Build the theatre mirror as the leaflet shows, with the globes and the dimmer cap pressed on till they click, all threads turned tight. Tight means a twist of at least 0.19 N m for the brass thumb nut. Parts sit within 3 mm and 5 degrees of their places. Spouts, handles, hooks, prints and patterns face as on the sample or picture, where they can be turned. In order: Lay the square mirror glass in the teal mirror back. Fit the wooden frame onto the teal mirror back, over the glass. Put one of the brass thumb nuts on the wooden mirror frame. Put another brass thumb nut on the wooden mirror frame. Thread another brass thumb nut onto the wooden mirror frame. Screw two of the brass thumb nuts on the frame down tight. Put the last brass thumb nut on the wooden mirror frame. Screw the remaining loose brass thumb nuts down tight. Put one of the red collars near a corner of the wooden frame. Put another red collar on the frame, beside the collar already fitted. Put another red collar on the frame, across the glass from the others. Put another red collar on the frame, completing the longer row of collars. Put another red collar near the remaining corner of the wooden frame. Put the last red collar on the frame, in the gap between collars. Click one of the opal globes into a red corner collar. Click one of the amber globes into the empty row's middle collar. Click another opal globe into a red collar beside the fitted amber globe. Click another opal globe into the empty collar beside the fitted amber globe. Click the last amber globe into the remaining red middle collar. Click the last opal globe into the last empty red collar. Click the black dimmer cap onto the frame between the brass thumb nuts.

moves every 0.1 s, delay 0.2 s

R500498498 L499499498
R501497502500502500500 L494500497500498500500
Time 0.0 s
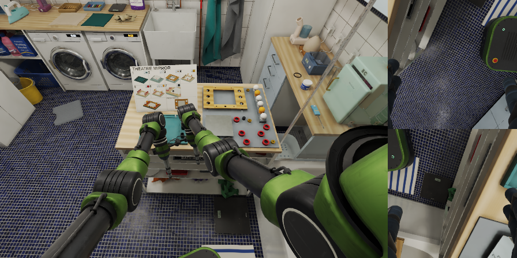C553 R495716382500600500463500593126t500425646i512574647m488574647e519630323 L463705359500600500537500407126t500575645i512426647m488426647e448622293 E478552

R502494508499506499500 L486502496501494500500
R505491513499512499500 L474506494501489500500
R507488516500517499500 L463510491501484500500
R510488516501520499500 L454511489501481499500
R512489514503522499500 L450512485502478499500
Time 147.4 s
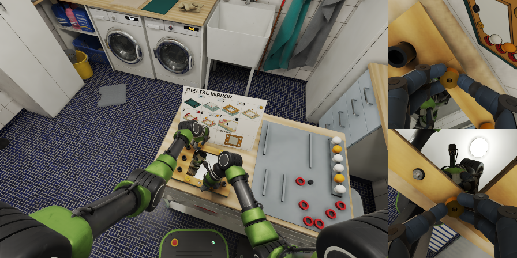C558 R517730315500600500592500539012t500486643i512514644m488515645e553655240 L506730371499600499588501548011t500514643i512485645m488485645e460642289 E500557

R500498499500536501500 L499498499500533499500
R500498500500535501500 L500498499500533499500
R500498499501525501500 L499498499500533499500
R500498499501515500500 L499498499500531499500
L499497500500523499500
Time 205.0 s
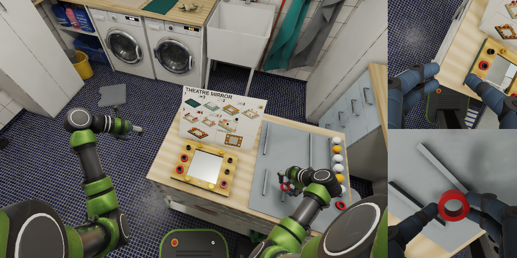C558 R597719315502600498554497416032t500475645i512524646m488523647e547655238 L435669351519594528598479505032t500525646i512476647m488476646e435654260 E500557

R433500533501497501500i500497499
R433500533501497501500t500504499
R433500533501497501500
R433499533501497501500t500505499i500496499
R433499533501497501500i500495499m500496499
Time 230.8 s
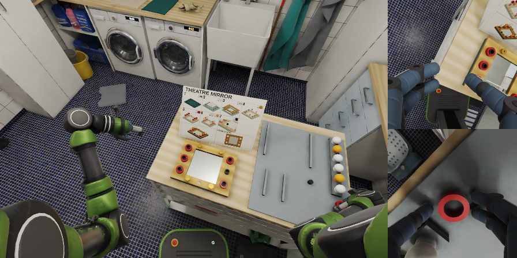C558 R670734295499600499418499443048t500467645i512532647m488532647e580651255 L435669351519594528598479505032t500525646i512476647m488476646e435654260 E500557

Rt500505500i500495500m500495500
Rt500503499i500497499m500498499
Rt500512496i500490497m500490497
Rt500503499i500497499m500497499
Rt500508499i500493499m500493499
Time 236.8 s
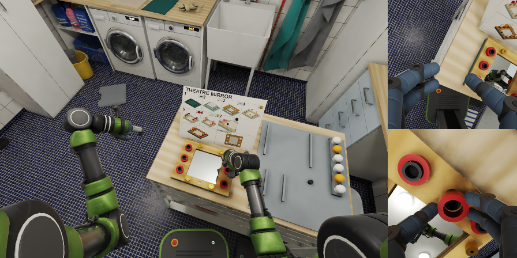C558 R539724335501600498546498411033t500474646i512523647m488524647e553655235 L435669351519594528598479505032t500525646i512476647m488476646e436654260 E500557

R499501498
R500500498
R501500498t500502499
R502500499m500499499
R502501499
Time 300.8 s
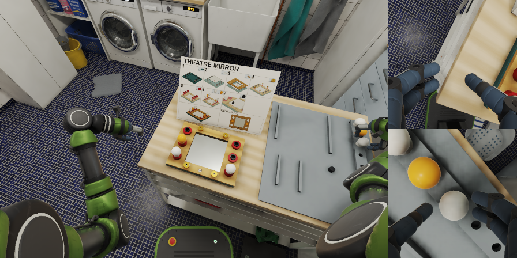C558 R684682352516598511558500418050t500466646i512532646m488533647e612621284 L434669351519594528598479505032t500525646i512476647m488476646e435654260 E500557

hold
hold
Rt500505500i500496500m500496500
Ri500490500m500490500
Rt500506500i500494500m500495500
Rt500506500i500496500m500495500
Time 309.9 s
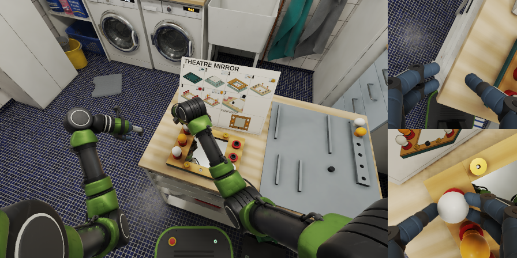C558 R489678370513598517576501436029t500477644i512522645m488523646e535648276 L435669352519594529598479505032t500525646i512476647m488476646e436654261 E500557

Rt500521493m500482495
R503517496t500523492i500481495m500480494
Rt500524491i500480495
R503516496
R502511497
R502506498
R502502498
R502499498
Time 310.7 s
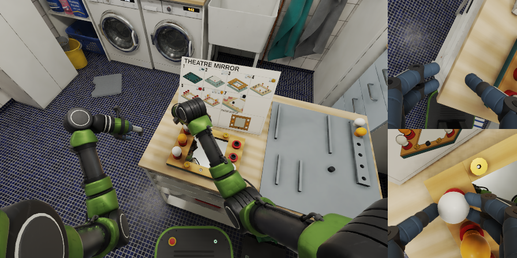C558 R489678369513598517576501436029t500477643i512523645m488523646e535648276 L435669352519594529598479505032t500525646i512476647m488476646e436654261 E500557

R502497498
R501495499t500523492i500482495m500481494
R501495499t500522492i500483495m500482494
Rt500521492i500484495m500483494
Rt500519494i500485496m500484495
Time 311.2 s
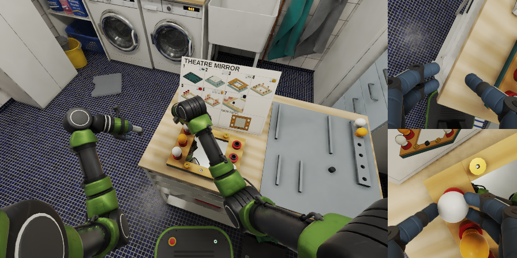C558 R489677368513598515576500435029t500476644i512522646m488523647e535648275 L435669351519594528598479505032t500525646i512476647m488476646e436654260 E500557

Rt500518494i500486496m500485495
Rt500517494i500487496m500486495
Rt500516495i500488497m500487496
Rt500511497i500492498m500491497
Rt500504499i500497499m500497499
Rt500499500i500501500m500501500
R501497499t500498500i500502500m500502500
Rt500497500i500503500m500503500
Rt500496500i500504500m500504500
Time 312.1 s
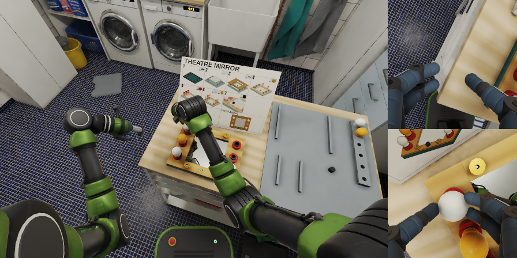C558 R489676368513598516576500436033t500475645i512523646m488524647e535648276 L435669351519594528598479505032t500525646i512476647m488476646e436654260 E500557

Rt500493500i500508500m500508500
Ri500507500
Rt500495501
Ri500503500
hold
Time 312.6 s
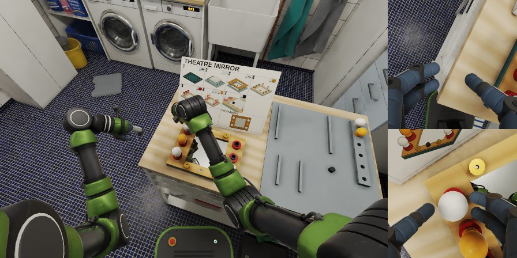C558 R489676368513598515576500436049t500467645i512532647m488533647e535648276 L435669351519594528598479505032t500525646i512476647m488476646e436654260 E500557

hold
R501497499
R502488499
R506479498
R523477497500501500500
R543481494501503499500
R560489492501505499500
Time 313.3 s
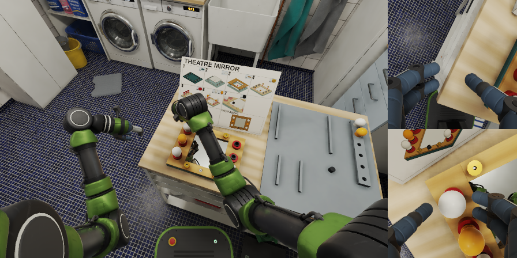C558 R491671368513598515576500435050t500466646i512533647m488533647e535648276 L435669351519594528598479505032t500525646i512476647m488476646e436654260 E500557

R569494491501505499500
R573498490501506499500
R573499490501506499500
R574500490501506498500
R573500491501505498500
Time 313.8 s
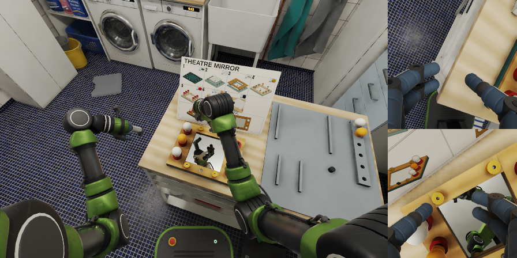C558 R517669365515598516572501430050t500466646i512533647m488533647e544652269 L435669351519594528598479505032t500525646i512476647m488476646e436654260 E500557

R573499491501505498500
R573499490501506498500
R574499490501506498500
R574500491501506498500
R574500492501505498500
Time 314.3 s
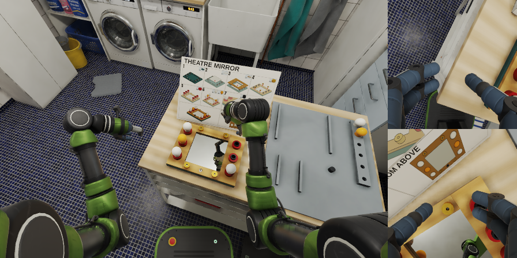C558 R546669362518597516566500425050t500466646i512533647m488533647e551654263 L435669351519594528598479505032t500525646i512476647m488476646e436654260 E500557

R573500492501505498500
R573499493501506498500
R573499494501506498500
R574499496501506499500
R574500497501506499500
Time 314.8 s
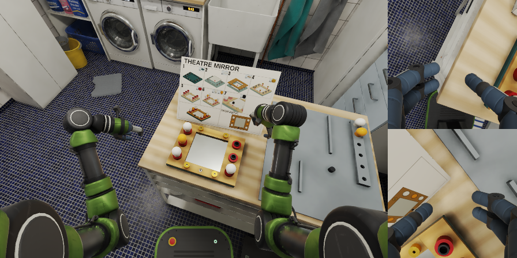C558 R575669360521597516560500420050t500466646i512533647m488533647e556654261 L435669351519594528598479505032t500525646i512476647m488476646e435654260 E500557

R574500498501506498500
R574499499501506498500
R573499500501505498500
R573499501501505498500
R573499502501505498500
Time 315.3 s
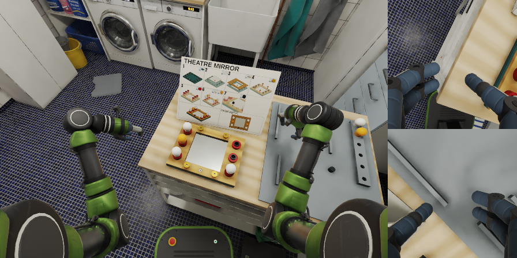C558 R604669359523596515554501416050t500466646i512533647m488533647e564652266 L435669351519594528598479505032t500525646i512476647m488476646e435654260 E500557

R573499503501506498500
R573499504501506498500
R573499505501506498500
R573499505501506498500
R573499505501506498500
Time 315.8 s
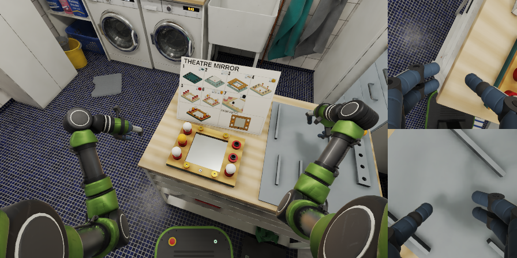C558 R633669361526595515548500412050t500466646i512533647m488533647e576647274 L435669351519594528598479505032t500525646i512476647m488476646e435654260 E500557

R573499505501506498500
R573498505501505498500
R573498505501505498500
R572498505501505498500
R570499505501506498500
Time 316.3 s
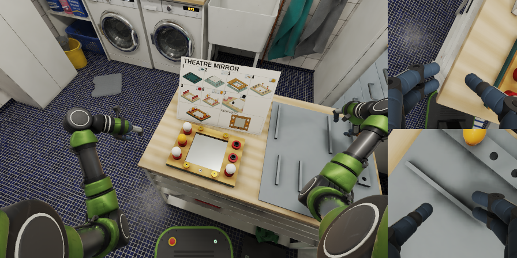C558 R662669364529595513541500409050t500466646i512533647m488533647e592637282 L434669351519594528598479505032t500525646i512476647m488476646e435654260 E500557

R565501504501505498500
R552505503501504498500
R536508501500503498500
R519507501
hold
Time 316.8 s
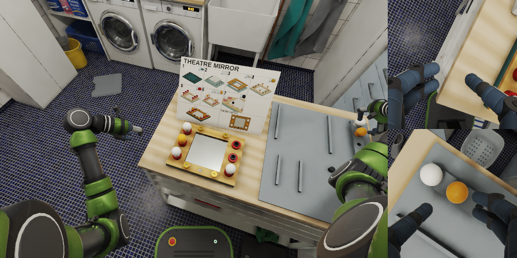C558 R686671365531594512535500406050t500466646i512533647m488533647e607623288 L434669351519594528598479505032t500525646i512476647m488476646e435654260 E500557

hold
hold
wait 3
R498498498
R497498498
hold
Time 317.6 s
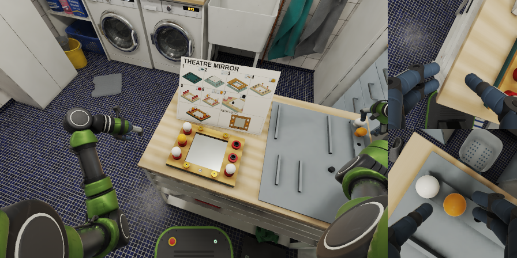C558 R689672366532594511534500406050t500466646i512533647m488533647e609621289 L434669351519594528598479505032t500525646i512476647m488476646e435654260 E500557

hold
hold
R498505499
R498512499
R498519499
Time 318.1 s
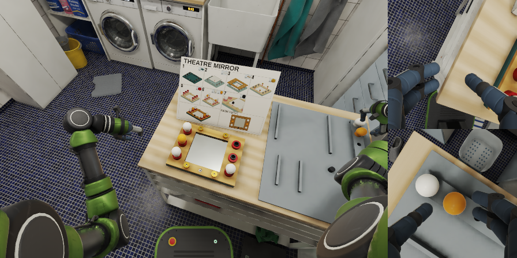C558 R688672366532594511534500406050t500466646i512533647m488533647e608622289 L434669351519594528598479505032t500525646i512476647m488476646e435654260 E500557

R498523498
R499522499
R499518498
R499511499
hold
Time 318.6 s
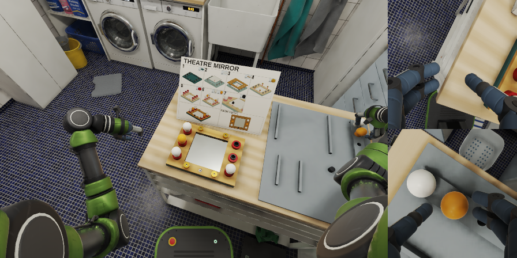C558 R688680365532594511534500406050t500466646i512533647m488533647e608622288 L434669351519594528598479505032t500525646i512476647m488476646e435654260 E500557

hold
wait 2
Rt500509500i500492500m500491500
Rt500505499i500497500m500496499
Rt500518495i500487497m500486497
Rt500505500i500495500m500495500
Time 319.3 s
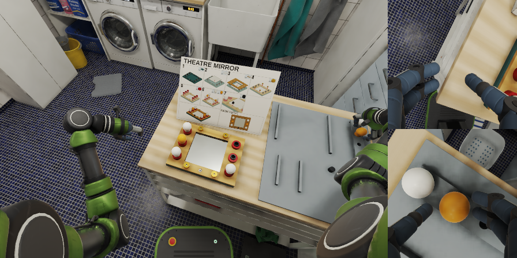C558 R688682365532594511534500406043t500470646i512530647m488530647e608622289 L434669351519594528598479505032t500525646i512476647m488476646e435654260 E500557

hold
Rt500505499i500497500m500494499
Rt500519492i500487496m500485495
Rt500526488i500482493m500479492
R499493499t500520491i500485495m500483494
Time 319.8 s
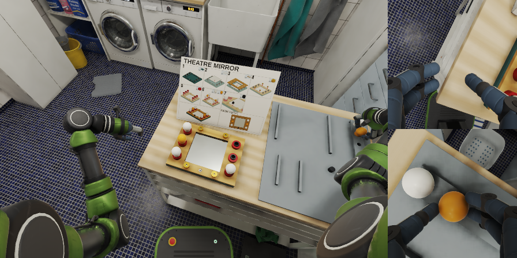C558 R688682365532594511534500406031t500477645i512524646m488525647e608622289 L434669351519594528598479505032t500525646i512476647m488476646e435654260 E500557

R498482498t500518493m500482494
R490471497t500517494i500486496m500483495
R475466494501499500500t500514496i500488497m500485496
R456470490500498500500t500510498i500491498m500488497
R441480487500497500500t500511497
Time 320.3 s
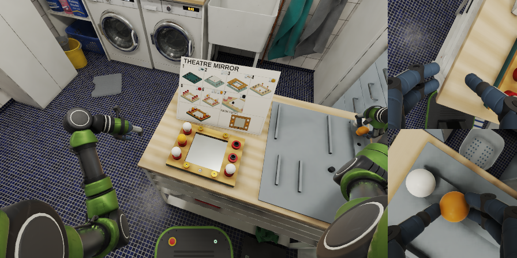C558 R687677365532594512534500406028t500479644i512523646m488525646e606625287 L434669351519594528598479505032t500525646i512476647m488476646e435654260 E500557

R431490485500497500500t500513496i500490497
R427496484500496500500t500514495m500487496
R426498483500496500500
R426499483500496500500t500513496m500488497
R426499483500496500500i500491498
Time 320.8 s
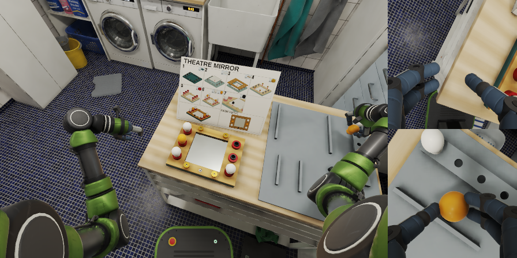C558 R663671360532594514538500408029t500478644i512523646m488524646e589641278 L434669351519594528598479505032t500525646i512476647m488476646e435654260 E500557

R425500483
R426499484500497501500t500512497
R426500484499496501500t500511497m500488497
R426499484499496501500t500510497i500492498m500489497
R426499484500496500500t500510497i500493498m500490497
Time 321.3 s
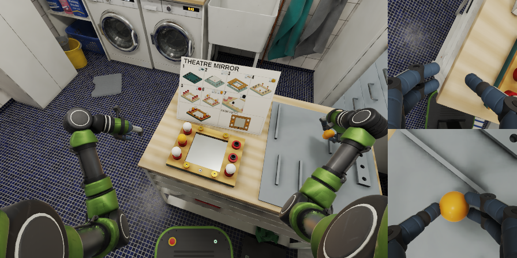C558 R634671354532594515542500409029t500478645i512523646m488525647e571651267 L435669351519594528598479505032t500525646i512476647m488476646e435654260 E500557

R427499483500496500500t500509497i500494498m500491497
R427499483500496500500t500508498m500491498
R427500483500496501500
R427500484500496501500
R427500484
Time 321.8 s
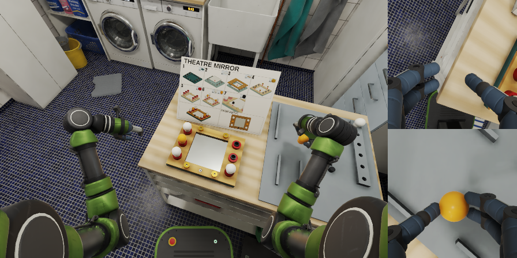C558 R605671348531594517547500412030t500478645i512523646m488525647e557655254 L435669351519594528598479505032t500525646i512476647m488476646e435654260 E500557

R428499484500497500500t500508498i500495499m500492498
R428499483500496500500
R428499484500496501500t500507498
R427499484500496501500m500493498
R427499484500496501500i500496499
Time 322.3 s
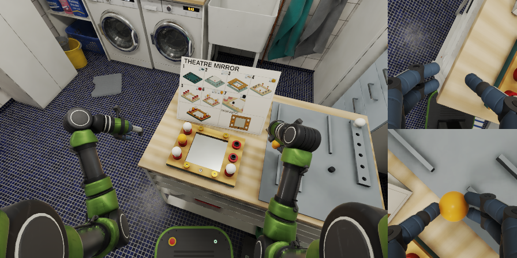C558 R577671342530594518552500414030t500477645i512523646m488525647e551655240 L435669351519594528598479505032t500525646i512476647m488476646e436654260 E500557

R429500484500496501500
R431500484500496501500
R440503486
R453505489500498501500
R469506492
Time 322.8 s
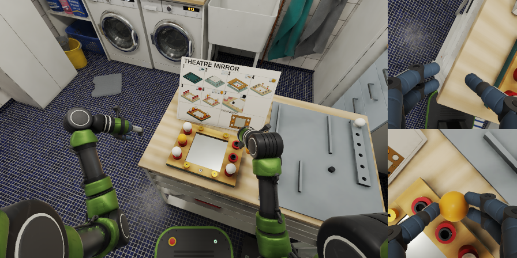C558 R551671337529594519555500417030t500477645i512523646m488525647e553655234 L435669351519594528598479505032t500525646i512476647m488476646e436654260 E500557

R484505495500499500500
hold
hold
hold
hold
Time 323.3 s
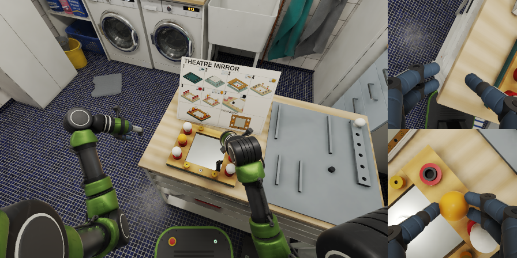C558 R538673334529594520557500418030t500477645i512523646m488525647e556655233 L435669351519594528598479505032t500525646i512476647m488476646e436654260 E500557

hold
hold
R501500500
hold
hold
R501499499
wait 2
R501501498
hold
R500502499
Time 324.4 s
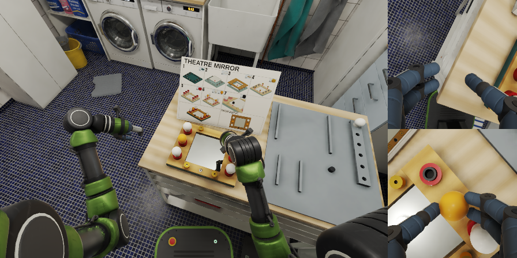C558 R538673334528594520557500418030t500477645i512523646m488525647e556655233 L435669351519594528598479505032t500525646i512476647m488476646e436654260 E500557

R500502500
R499502499
hold
R500500498
R501500498
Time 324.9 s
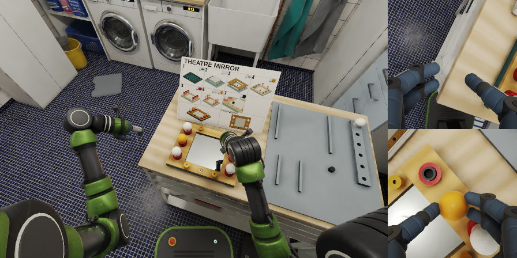C558 R538674334528594520557500418030t500477645i512523646m488525647e556655233 L435669351519594528598479505032t500525646i512476647m488476646e436654260 E500557

hold
R502500499
R501502500
R500504500
hold
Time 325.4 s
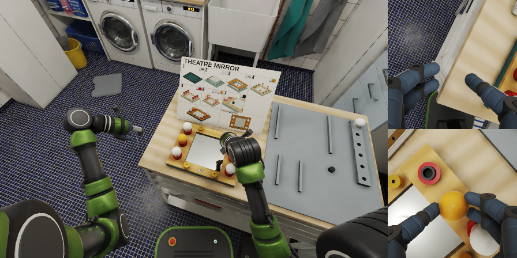C558 R538674334528594520557500418030t500477645i512523646m488525647e556655232 L435669351519594528598479505032t500525646i512476647m488476646e436654260 E500557

hold
hold
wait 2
R500504498
R500508498
R501512498
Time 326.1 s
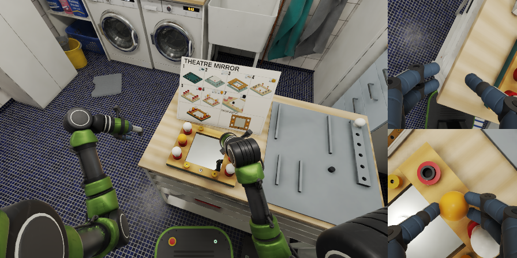C558 R538675334528594520557500418030t500477645i512523646m488525647e556655232 L435669351519594528598479505032t500525646i512476647m488476646e436654260 E500557

R501513498
R501514497
R501517497t500509497i500494499m500491498
R501517497t500512497i500491498m500489498
R501516496t500514495i500488497m500487497
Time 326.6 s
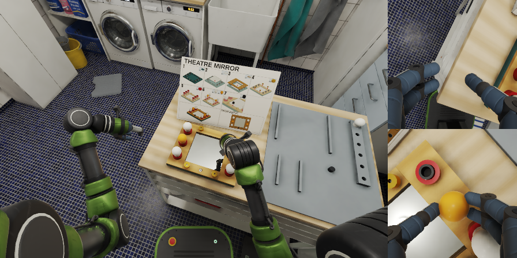C558 R538677335529594521557501418030t500477645i512523646m488525646e557654231 L435669352519594529598479505032t500525646i512476647m488476646e436654261 E500557

Rt500517494i500486496m500485496
R502515496i500485496
Rt500519494i500484496m500484495
Rt500521492i500482495m500482494
Rt500522492i500481495
Rm500481494
